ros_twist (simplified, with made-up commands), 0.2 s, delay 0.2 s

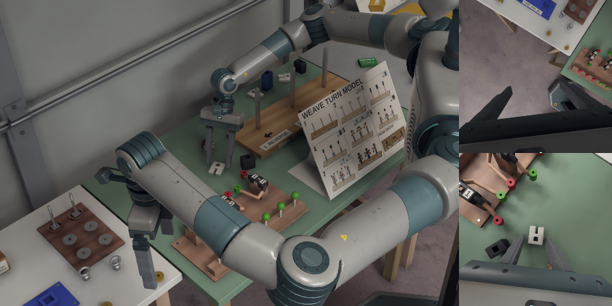R 655 -259 25, 7 33 -94, 98 -19 0, 56. L 628 428 380, 0 0 -100, 0 -100 0, 128. Base. Camera 304 1227 1357, 16 -74 -65, -98 -17 -5

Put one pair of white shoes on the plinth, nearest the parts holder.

right_twist: {linear: {x: 0.001, y: 0.000, z: 0.003}, angular: {x: -0.01, y: 0.02, z: -0.01}}
right_gripper: {position: 0.056}
left_twist: {linear: {x: 0.000, y: 0.000, z: 0.000}, angular: {x: 0.00, y: 0.00, z: 0.00}}
left_gripper: {position: 0.128}
cmd_vel: {linear: {x: 0.000, y: 0.000}, angular: {z: 0.00}}
